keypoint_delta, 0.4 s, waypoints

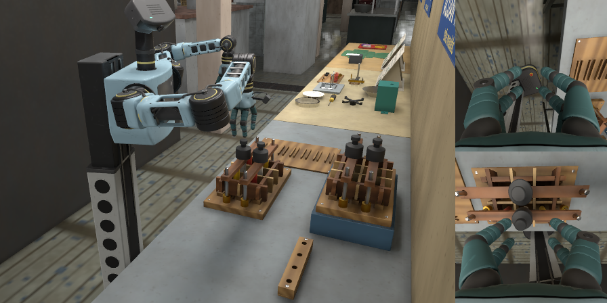R 56 462 1273, 2 100 0, -39 1 -92, 58, tips 19 -37 130, 19 37 130, -19 37 131, -19 -37 131. L 3 477 1823, 0 100 0, 89 0 -46, 28, tips 18 22 131, 19 -22 131, -19 -22 131, -19 21 131. Base. Camera 693, 0 39 92, 100 0 0

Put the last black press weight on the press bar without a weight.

R486471372501500503497500495i500500500m500501500r500500500 L500500500t500500500i500500500m500500500r500500500 B500500500
